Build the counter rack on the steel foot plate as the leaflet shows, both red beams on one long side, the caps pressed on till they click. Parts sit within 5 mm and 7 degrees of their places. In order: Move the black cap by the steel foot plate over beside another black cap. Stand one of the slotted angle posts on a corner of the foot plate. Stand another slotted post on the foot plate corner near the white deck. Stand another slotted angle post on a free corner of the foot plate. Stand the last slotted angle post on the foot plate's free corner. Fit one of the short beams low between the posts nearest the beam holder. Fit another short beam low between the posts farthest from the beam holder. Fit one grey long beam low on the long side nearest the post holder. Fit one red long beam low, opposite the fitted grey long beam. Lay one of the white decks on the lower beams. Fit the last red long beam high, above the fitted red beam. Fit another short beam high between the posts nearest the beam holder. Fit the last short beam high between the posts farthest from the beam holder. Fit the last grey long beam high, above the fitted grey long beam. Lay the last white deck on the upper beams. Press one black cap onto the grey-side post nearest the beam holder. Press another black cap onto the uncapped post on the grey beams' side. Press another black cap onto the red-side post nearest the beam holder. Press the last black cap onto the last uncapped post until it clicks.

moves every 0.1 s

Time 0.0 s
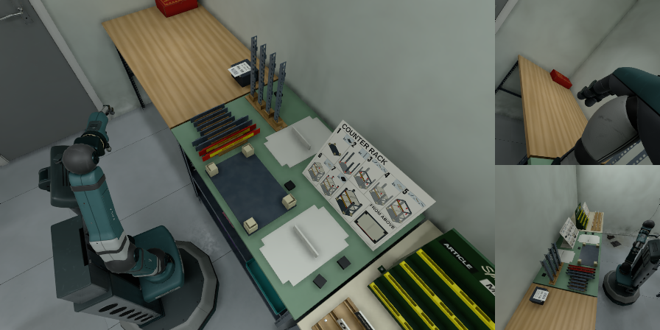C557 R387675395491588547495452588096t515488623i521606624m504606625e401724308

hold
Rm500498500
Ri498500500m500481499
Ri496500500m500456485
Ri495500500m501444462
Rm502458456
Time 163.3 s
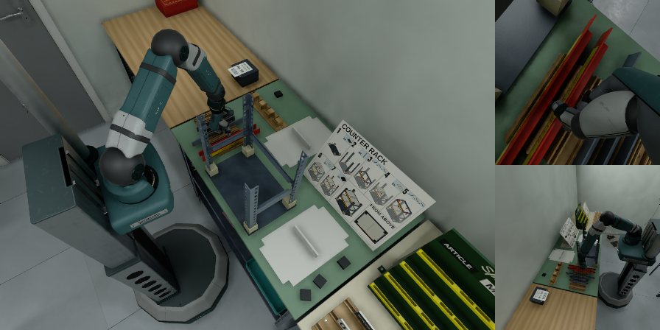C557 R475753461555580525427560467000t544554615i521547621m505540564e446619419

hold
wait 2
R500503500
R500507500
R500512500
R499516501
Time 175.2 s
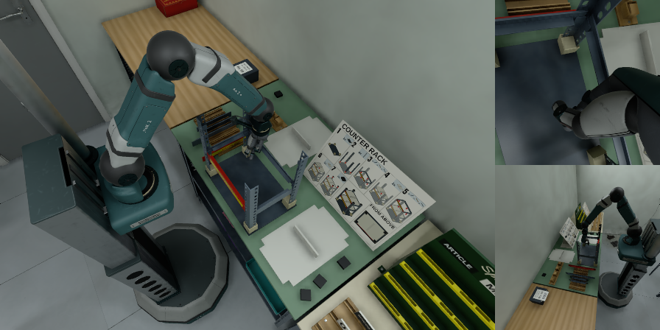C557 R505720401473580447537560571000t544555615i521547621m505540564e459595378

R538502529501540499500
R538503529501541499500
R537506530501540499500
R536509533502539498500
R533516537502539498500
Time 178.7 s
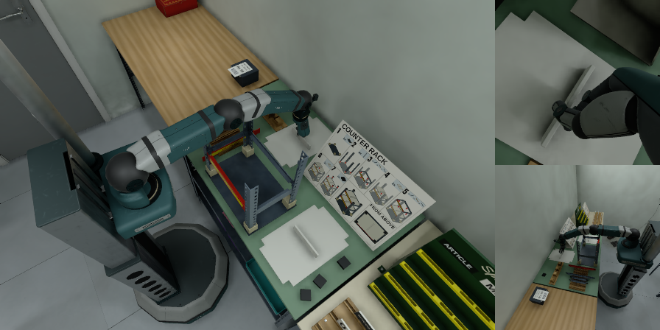C557 R556754463482578560537561430000t544555615i521547621m505540564e483665403

Rt505502498i500494495
Rt505502498
Rt505501498i499495495
Rt503501498i499496495
Rt503500499i499496495
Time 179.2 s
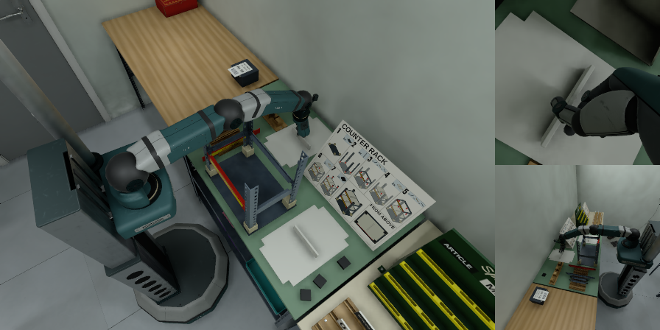C557 R556754463482578560537561430000t549556613i520539613m505540564e483665403

Ri500497496
hold
Rt501500499
Rt501500499
hold
Rt501500500
hold
Rt501500500
R500502500
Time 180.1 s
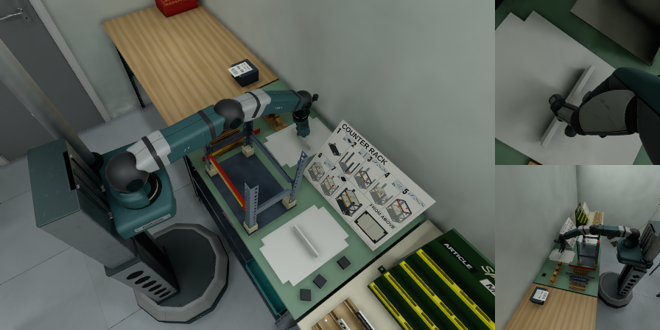C557 R556754463482578560537561430000t552556612i520536610m505540564e483665403

R500506500t501501499
R500512500
R500517500t501500499
R500520499
R501520500t501500500
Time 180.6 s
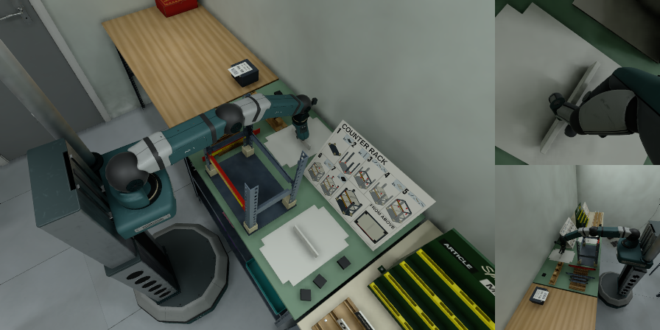C557 R556760463482578560537561430000t553557611i520536610m505540564e483671403

R500517500t501500500
R500513500
R500508500t501500499i500501500
hold
hold
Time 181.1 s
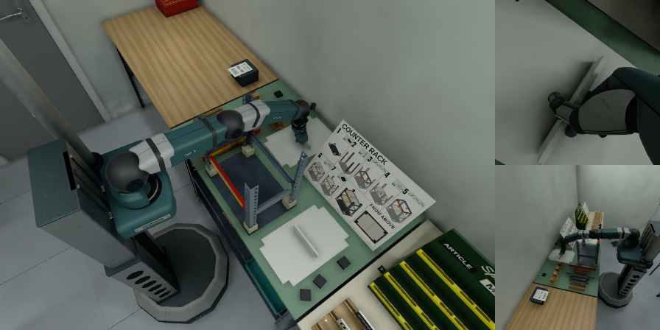C557 R556766463482578560537561431000t555557610i520536609m505540564e483677403

Ri500502501
Rt496502501
Rt477507502
hold
Rt478506499i499499500
Rt476505499i499498500
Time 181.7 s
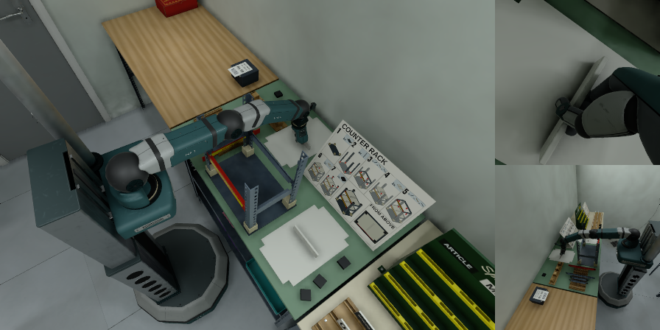C557 R556766463482578560537561430000t544559612i520538610m505540564e483677403

Rt476503500i499497499
Rt476503501i499497499
Rt479503501
R501500500501500499500t480504500
R501499500t483504501
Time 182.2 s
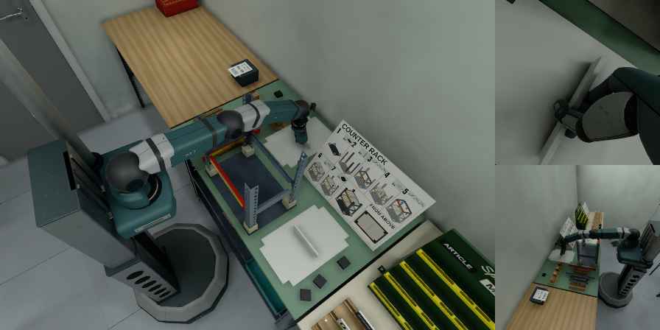C557 R556766463482578560537561430000t544555612i519535610m505540564e483677403

hold
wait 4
R501499500
hold
hold
R501493500
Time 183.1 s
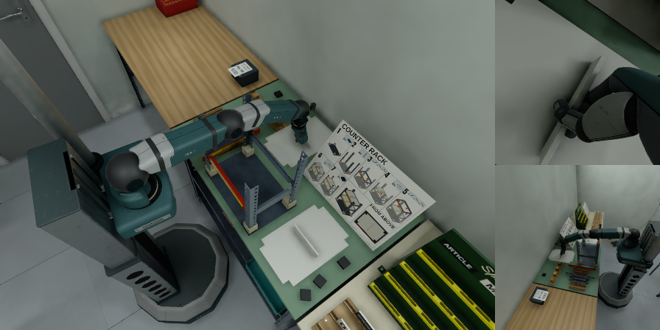C557 R556766463482578560537561430000t544555612i519535610m505540564e483677403

R501485499
R501473499
R500465498500499500500
R498462496500498500500
R496462493499496500500
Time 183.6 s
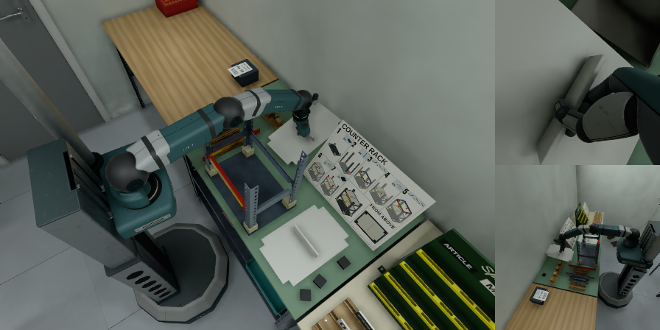C557 R555751462482578559539561431000t543556612i520538612m505540564e483663402

R493454488499493500500
R490444483498490500500
R487437479498488500500
R486435478498487501500
R485434478498487501500
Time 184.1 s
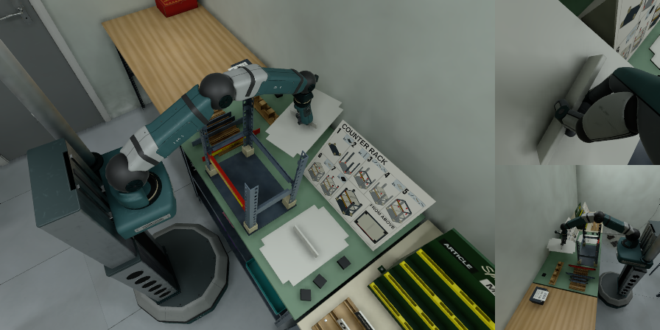C557 R549721453471580553551560438000t543556612i520538612m505540564e478635396

R484434478498487501500
R483435476498486501500
R481436475498485502500
R478437473498483502500
R475441471498482501500
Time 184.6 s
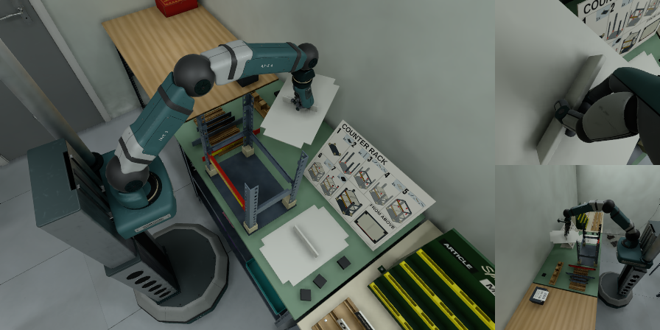C557 R539688439457581540565559452000t543556612i520538612m505540564e466614386

R469447468498480501500
R463453464498478502500
R458462461498476502500
R456470458498474501500
R454483454498471501500
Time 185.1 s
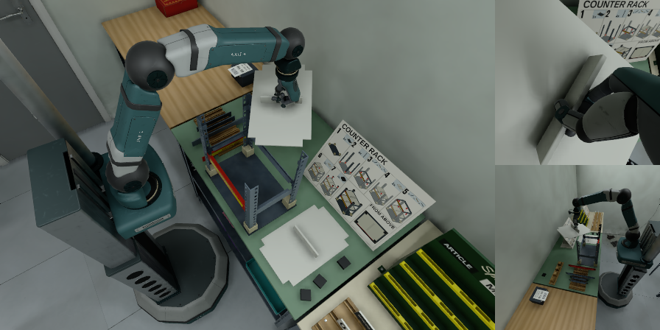C557 R518668418444581516579558481000t543556612i520538612m505540564e448596372

R455494453498469501500
R461502454498468501500
R468505456499468501500
R476506460499470501500
R482506467499474501500
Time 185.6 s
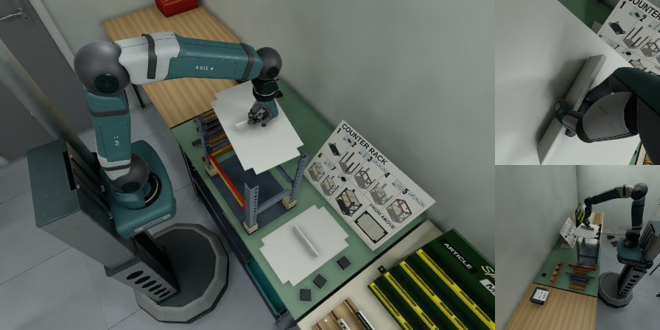C557 R501670394443581483577559523000t543556612i520537612m505540564e430589361

R489504477499481501500
R493502486499488501500
R497500493
R499500498500498500500
hold
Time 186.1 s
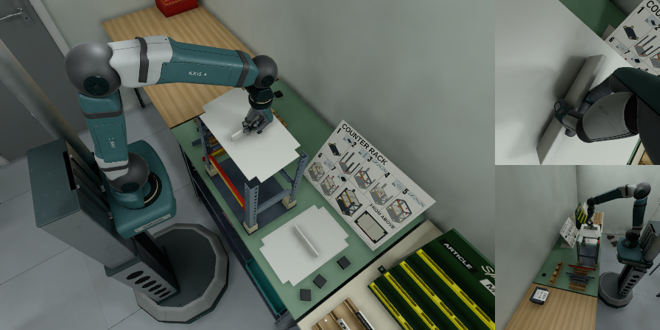C557 R498671388446580474572560535000t543556612i520538612m505540564e427588359

hold
hold
hold
hold
hold
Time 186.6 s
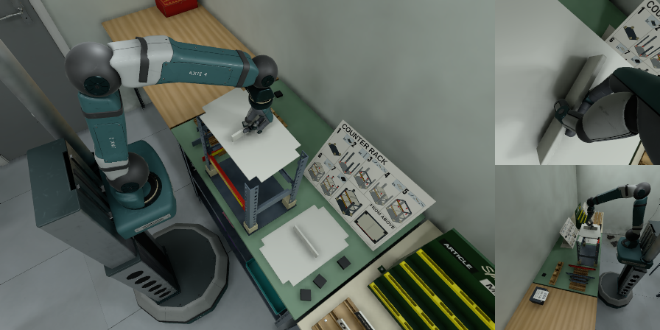C557 R498671388446580474572560535000t543556612i520538612m505540564e427588359

hold
R500501499500503500500
R500504498500506499500
R500511498501506499500
R500517499500504499500
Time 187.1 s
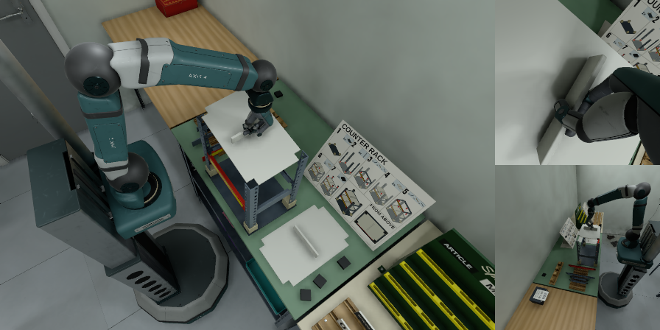C557 R498674388445580478575559530000t543556612i520538612m505540564e427588358

R500526500
R501533500
R500538500
R500539500
R500538500
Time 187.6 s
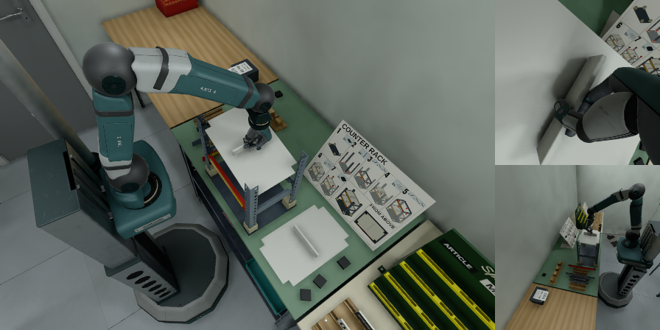C557 R498693388444580478575560529000t543556612i520537612m505540564e433589361

R500538499
R500538499
R500537500
R501534500
R500530500
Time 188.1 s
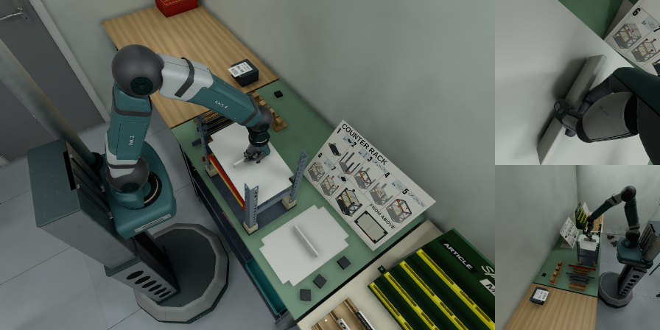C557 R498712388444580478575560529000t543556612i520537612m505540564e444593365

R500523499
R500516499
R499509497
R498505495500500500500
R498506497500500501500
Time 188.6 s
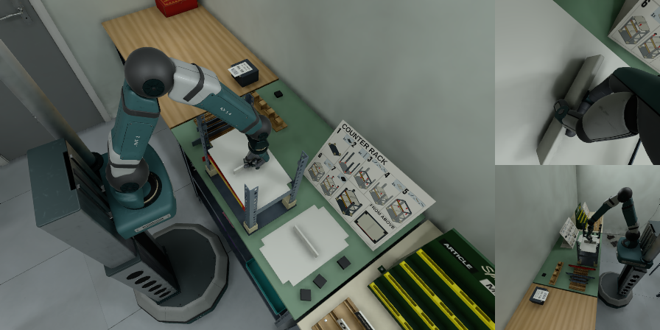C557 R498719386444580478575560529000t543555612i520537612m505540564e449596366

R499509501499500502500
R499511503499500503500
R499511503499499504500
R499511502499499504500
R500510502499500503500
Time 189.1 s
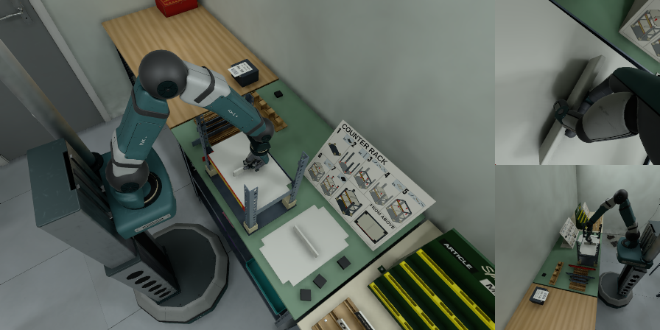C557 R497725388440576476571565529000t544555613i519536611m505540564e455599369

R501508502
R502504502
hold
hold
hold
Rt510497499i501502498
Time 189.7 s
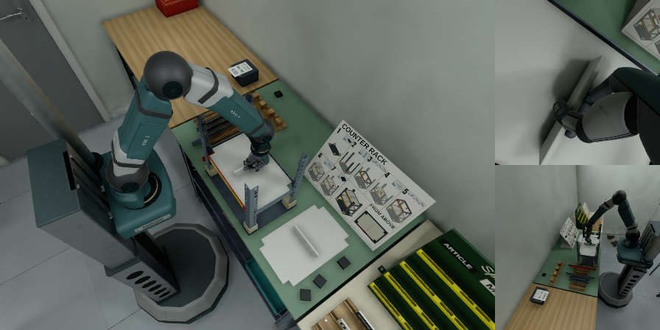C557 R498726389440576476571565529000t544554613i519536611m505540564e457600370

Rt513496498i501504498
Rt508496501i501506499
R500501500t507499499i500503500
Rt504504498i500499501
Rt503506497i499497501
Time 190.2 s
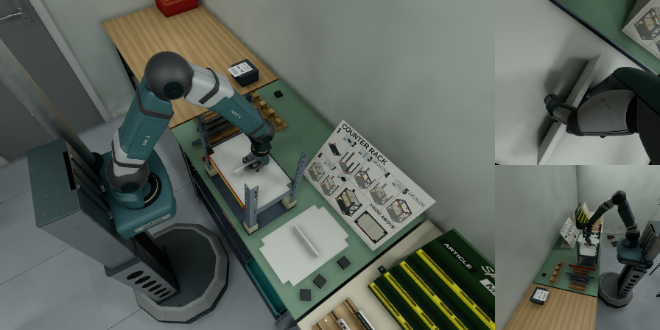C557 R498727389440576476570565528000t557553611i520539609m505540564e457601370

Rt502505498i500495501
Rt500503499i500497500
Rt499501500
Rt498500500i500500499
Rt498500501
Ri500501500
R500498500
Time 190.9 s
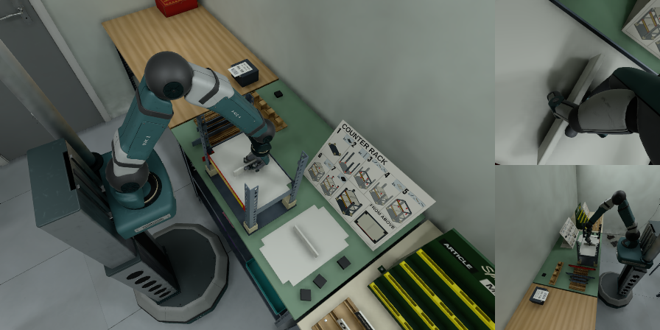C557 R498727389440576476570565528000t556557610i520536609m505540564e457601370

R500492500t499500500
R500484500
R499477500500499501500
R498473502500497501500
R494472508500489500500t499500500
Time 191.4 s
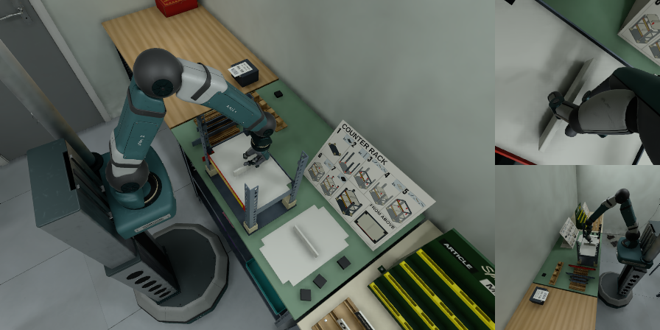C557 R497718389440576475569565530000t555557610i520537610m505540564e451597368

R489472514501480500500
R484471520501471501500
R480469525501464501500
R478469527502460501500
R478472527502459501500
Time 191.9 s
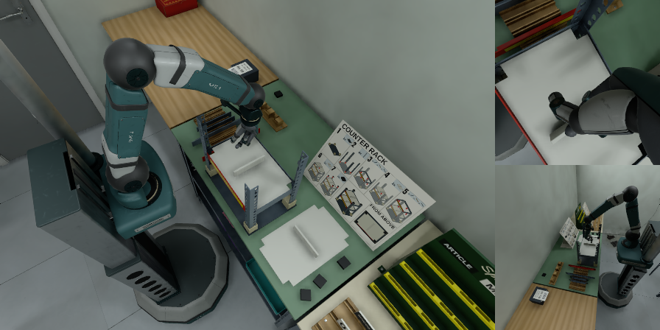C557 R489702399461576449543565563000t554557610i520537610m505540564e438592368

R481477528501459501500
R484483530501459501500
R488496534501459501500
R490509539501460501500
R490523546502460500500
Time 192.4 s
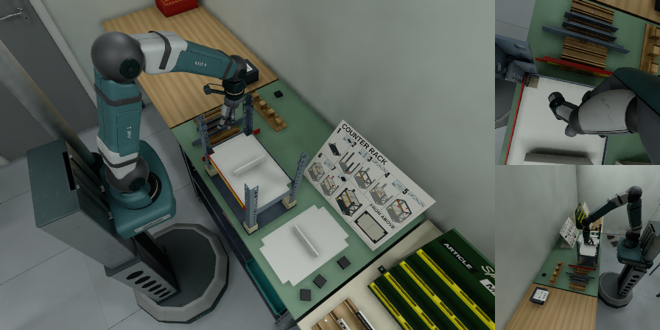C557 R482697415504578437487563577000t554557610i520537610m505540564e434592374

R489533551502460500500
R488539552502460499500
R488543550503460499500
R491545541503460499500
R495546532503459499500
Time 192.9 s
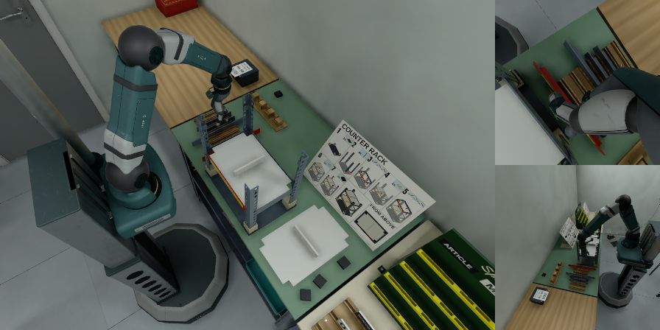C557 R477717442544580459439561551000t554557610i520537610m505540564e438601394

R499546523502459499500
R500546517502459500500
R502546512501459500500
R504544508501459500500
R506541504501462500500
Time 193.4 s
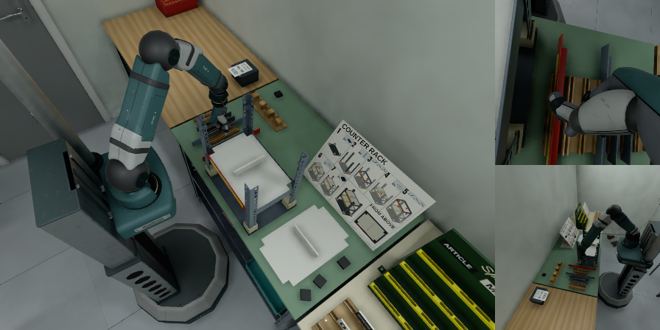C557 R478741452560580501420560497000t554557610i520537610m505540564e443613407

R506536502501467500500
R505526501501476500500
R503516501501484500500
hold
R500502500500498500500
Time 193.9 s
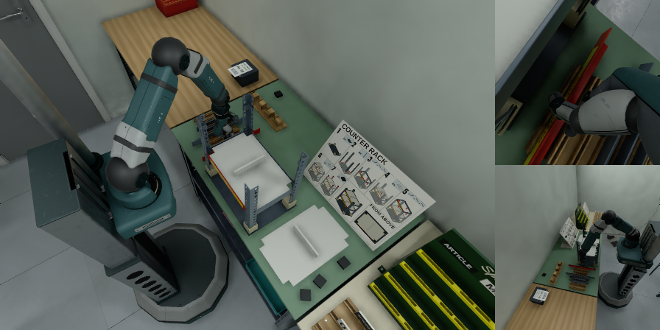C557 R480753454555580525427560467000t554557610i520537610m505540564e447620412

hold
hold
Rt491498504i500504504
hold
Ri500503504
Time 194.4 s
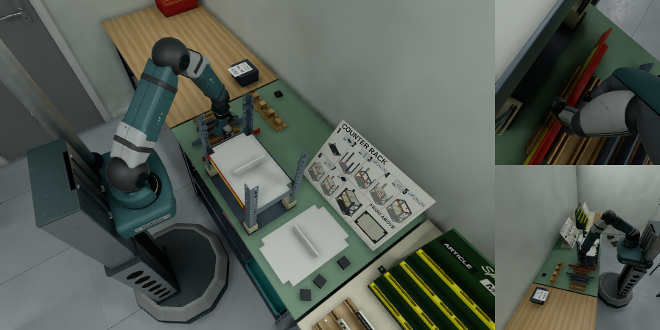C557 R480753454555580525427560467000t546555614i520540613m505540564e447620412

Rt496499502i500502504
Ri500502503
Rt500500501i501503504
Rt500500501i501504504
Rt499500500i500504503
Rt499500500i500503502
hold
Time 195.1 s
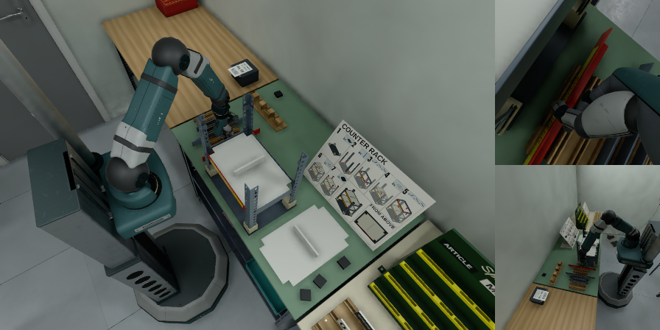C557 R480753454555580525427560467000t543555615i521547621m505540564e447620412

Ri500501501
Rt499500500
hold
R500503500
R500506500t501500500
R500511501
R500515501
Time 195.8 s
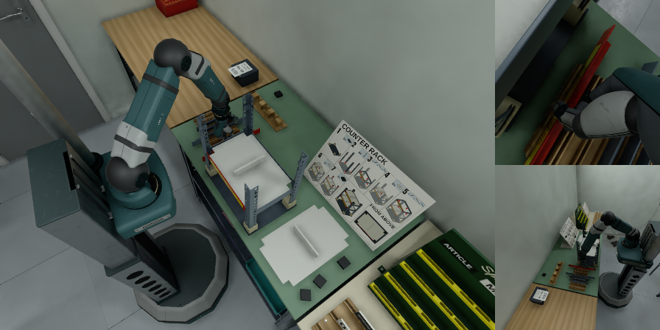C557 R480757454555580524427560467000t543555615i520547621m505540564e447622413

R500517501
R500515500
R500511499
R501507498
hold
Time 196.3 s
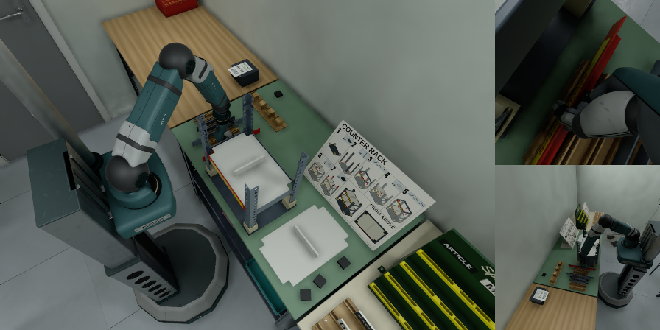C557 R480763454555580525427560467000t543555615i520547621m505540564e449627416

hold
hold
R500494500
R500489500
R500484500
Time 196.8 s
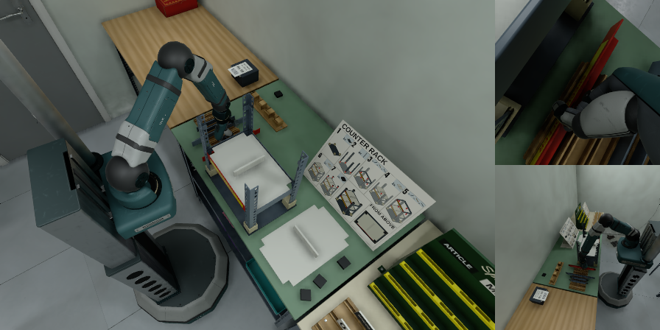C557 R480760454555580525427560467000t543555615i520547621m505540564e449625415

R500481500
R500482500
R500486500
R500492500
hold
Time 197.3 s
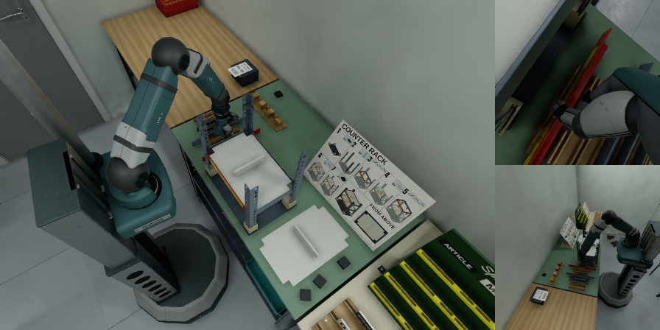C557 R480753454555580525427560467000t543555615i520547621m505540564e447620412

hold
hold
R500503500
R500507500
R500512501
R500516501
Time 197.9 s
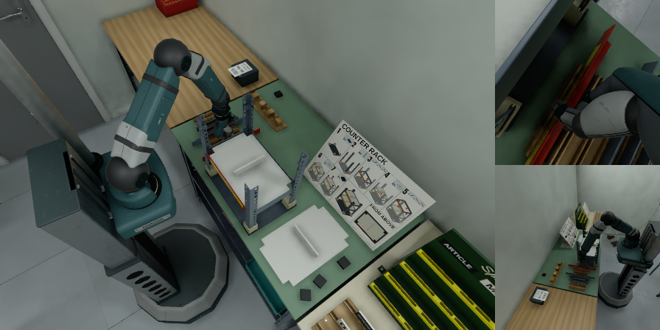C557 R480757454555580524427560467000t543555615i520547621m505540564e448622413

R499517501
R500515500
R500511499
R501507498
hold
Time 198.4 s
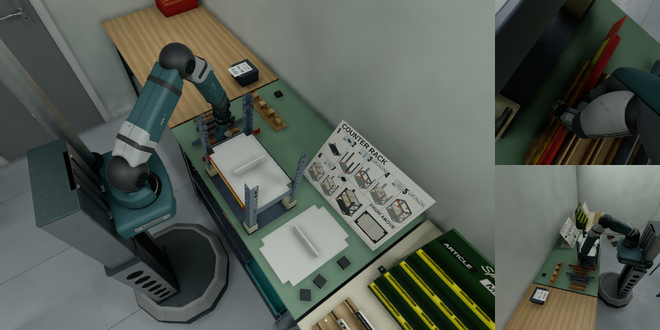C557 R480763454555580525427560467000t543555615i520547621m505540564e449627416

R500501499
hold
hold
Rt483500502
hold
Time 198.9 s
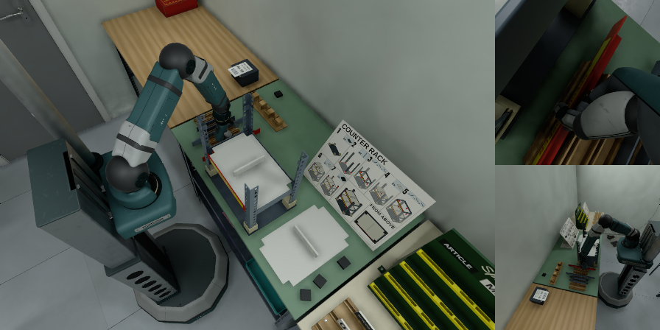C557 R480763454555580525427560467000t537555617i520547621m505540564e449627416

Rt484501501
Rt481503499
Rt482504498i501501500
Rt482504498
Rt482504498i502501501
hold
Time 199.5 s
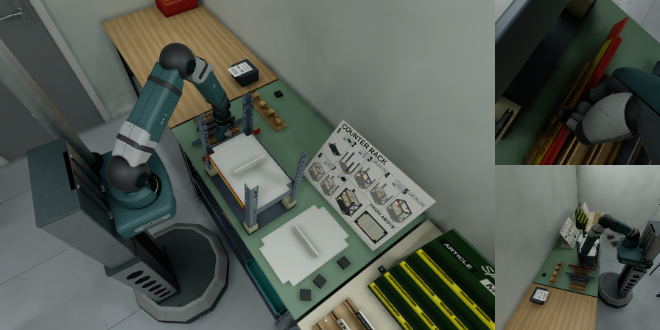C557 R480763454555580525427560467000t534554616i521547621m505540564e449627416

Rt485503499
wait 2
R501494499
R502487498
R501477497
R500468497500500500500
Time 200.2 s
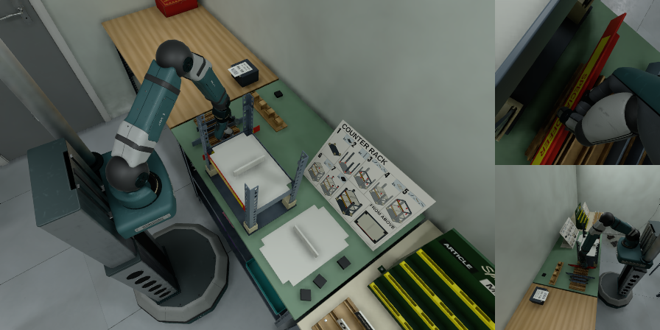C557 R481756453555580525427560467000t535553616i521548622m505540564e448623414

R497461498501501500500
R494455500501502499500
R489446500501504499500
R486438499502505499500
R485434499502506499500
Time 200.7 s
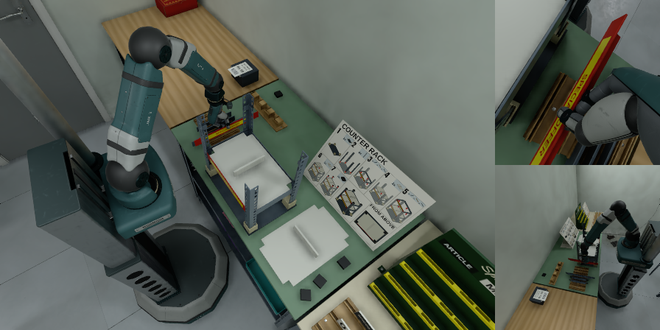C557 R476729453558578524426562473000t535553616i521548622m505540564e439606401

R484434499502506499500
R484435499502506499500
R485434499503507499500
R486433497503508500500
R487433495502509500500
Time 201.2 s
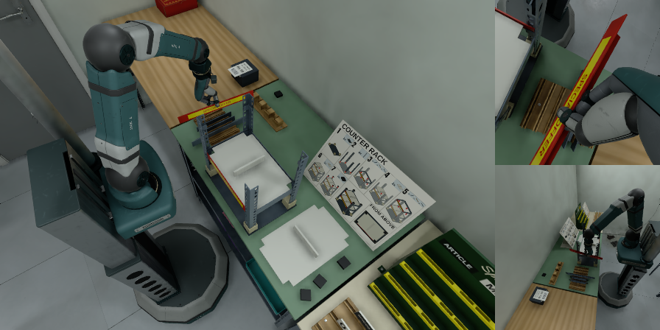C557 R468695451561576520425564486000t535553616i521548622m505540564e426592381

R490434492502512500500
R495439488502515501500
R502451483502518501500
R510466478501520501500
R519482472499524502500
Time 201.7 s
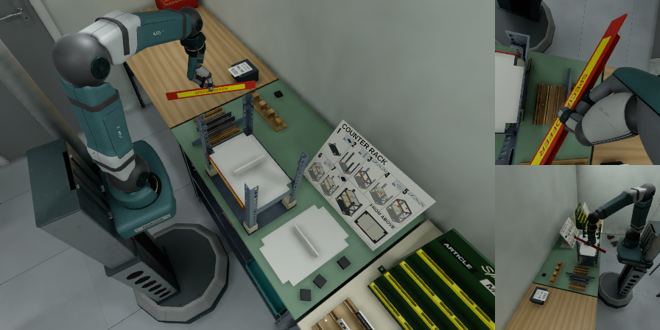C557 R469670442564577504423563512000t535553616i521548622m505540564e419588365

R527493465498528503500
R533502457498534503500
R535508451499539503500
R535512447499542503500
R532514446499542503500
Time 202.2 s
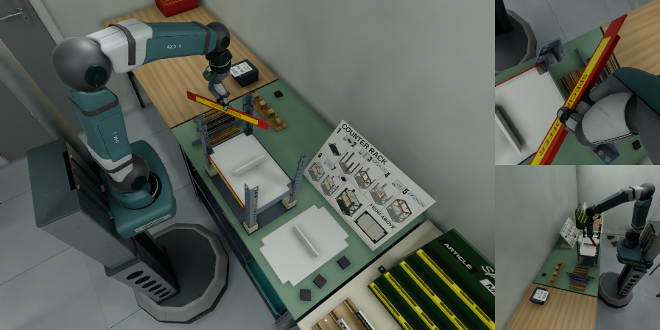C557 R485673417548580463443560556000t535553616i521548622m505540564e420587361

R526516444498537503500
R519516443498530503500
R510514448499520502500
R504511456499512502500
R500507469499506502500
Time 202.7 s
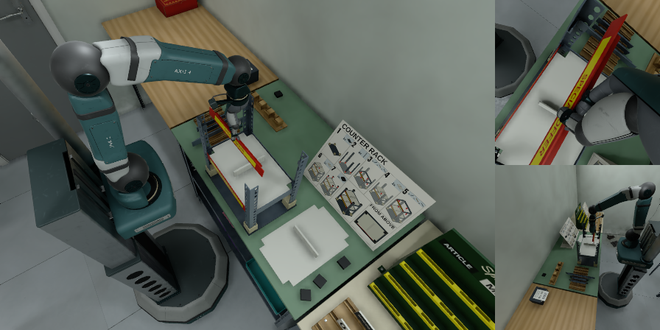C557 R492680390525580445468560573000t535553616i521548622m505540564e421587358

R499504481499503501500
R499502492
hold
hold
hold
R497500498t490502500
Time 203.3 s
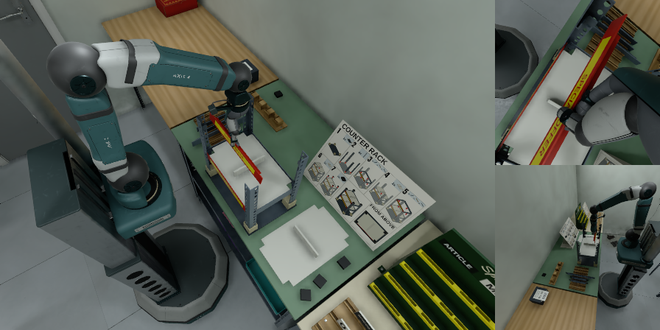C557 R492681387524580445469560573000t535553616i521548622m505540564e420587357

R493502495
R487504491t490502500
R483505489
R483504490
R486503491t493501500
